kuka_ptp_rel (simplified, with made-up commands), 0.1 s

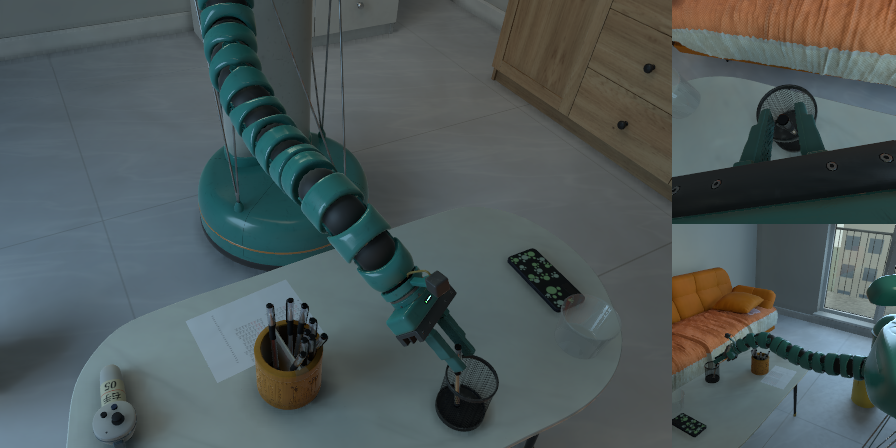R joints 17 25 -8 7 25 -19 144, 963 -131 132, 71 37 -59, 46 -89 0, 25. Torso joints 233. Camera 1279 -555 837, -63 37 -68, 47 88 5

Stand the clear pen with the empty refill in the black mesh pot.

PTP_REL {A1 -0.01, A2 -0.20, A3 0.04, A4 0.52, A5 -0.45, A6 -0.48, A7 0.61}
